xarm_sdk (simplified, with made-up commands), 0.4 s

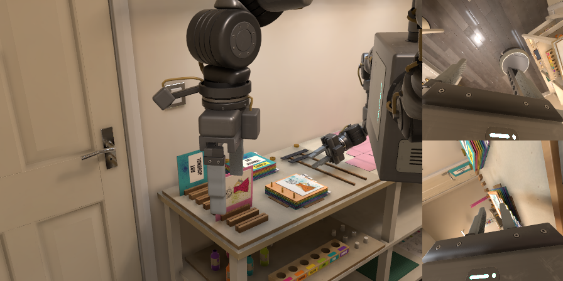R 277 -477 869, 72 62 -32, -34 -8 -94, 31. L 384 501 1247, 0 0 -100, 0 -100 0, 110. Base. Camera 258 1029 1521, 25 -90 -35, -97 -25 -4
right.set_servo_cartesian([276.5, -477.4, 869.4, -108.7, 8.9, -52.1])
right.set_gripper_position(239)
left.set_servo_cartesian([383.5, 501.2, 1247.1, -180.0, 0.0, 0.0])
left.set_gripper_position(850)
base.move(0.0, 0.0, 0.0)

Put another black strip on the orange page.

right.set_servo_cartesian([288.3, -512.0, 869.6, -122.5, 15.0, -66.9])
left.set_servo_cartesian([383.6, 501.3, 1247.1, -180.0, 0.0, 0.0])
base.move(-0.3, 0.0, 0.0)
